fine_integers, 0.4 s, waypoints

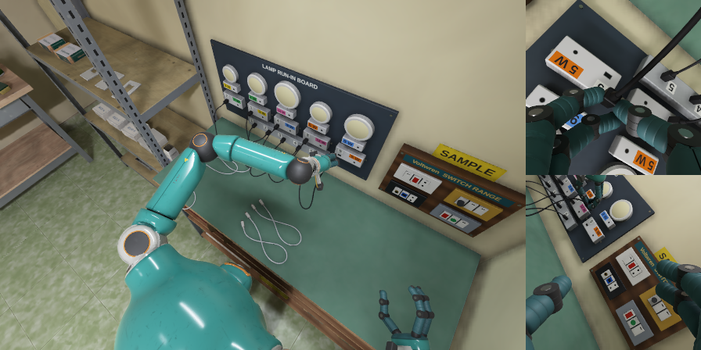R 381 -367 259, 80 60 7, 27 -46 85, 79, tips 0 -48 146, 12 47 147, -12 48 147. L 653 0 266, 79 -1 -61, -34 83 -45, 0, tips 0 9 144, 12 -15 147, -12 0 142. Base. Camera 104 -205 1024, 40 39 -83, 61 -79 -7
38077,-36694,25867,13313,14564,20786,7893,0,-4840,14576,1152,4749,14675,-1151,4778,14652,65319,32,26618,-6533,21565,-3344,0,0,854,14368,1151,-1543,14680,-1152,49,14159,0,0,0

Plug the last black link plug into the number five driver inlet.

38059,-36699,25889,13306,14563,20788,7954,0,-4819,14568,1151,4759,14651,-1152,4740,14643,65334,22,26619,-6502,21555,-3329,0,0,-591,13647,1151,943,13484,-1152,439,13965,1,4,0
